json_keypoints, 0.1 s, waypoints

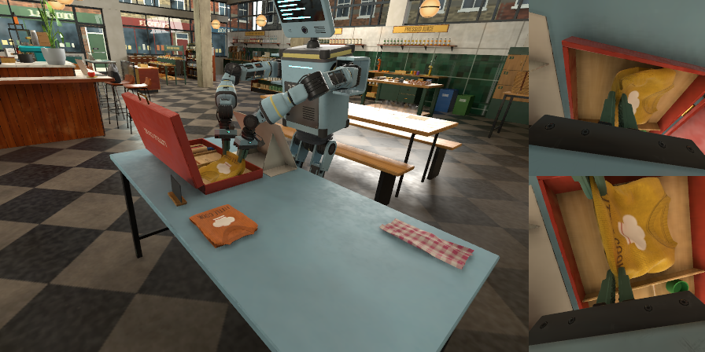R 543 -66 97, 15 22 -96, 99 1 15, 7. L 540 68 98, 14 -22 -97, 99 1 14, 8. Base. Camera 1274 1101 588, -59 -69 -41, -77 64 4
{"right": {"points": [524.8, -92.3, 212.8, 529.2, -65.8, 95.0, 556.1, -65.5, 99.2]}, "left": {"points": [523.1, 93.8, 213.8, 553.4, 67.7, 99.8, 526.1, 67.5, 95.9]}, "base": [0.0, 0.0, 0.000]}

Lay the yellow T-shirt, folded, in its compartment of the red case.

{"right": {"points": [518.9, -91.8, 206.1, 521.9, -65.8, 88.2, 548.8, -65.5, 92.1]}, "left": {"points": [518.2, 93.6, 207.2, 545.6, 67.6, 92.5, 519.1, 67.5, 89.3]}, "base": [0.0, -0.2, 0.000]}
